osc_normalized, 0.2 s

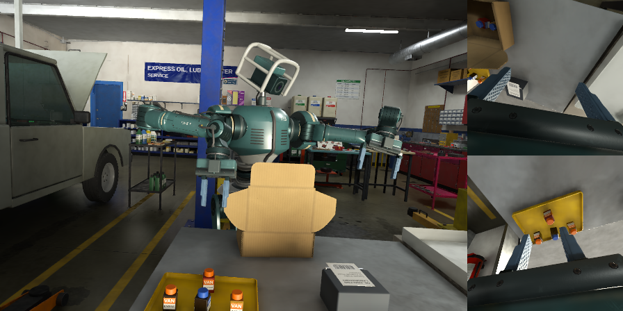R 496 -366 1007, 31 -14 -94, 49 87 3, 48. L 493 227 1088, 14 -31 -94, 42 88 -23, 110. Base. Camera 1301 -643 1243, -92 38 -12, 37 93 5

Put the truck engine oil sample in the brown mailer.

[0.234, -0.104, -0.161, -0.033, -0.034, -0.024, 0.13, 0.000, 0.000, 0.000, 0.000, 0.000, 0.000, -1.00, 0.000, 0.000, 0.000]
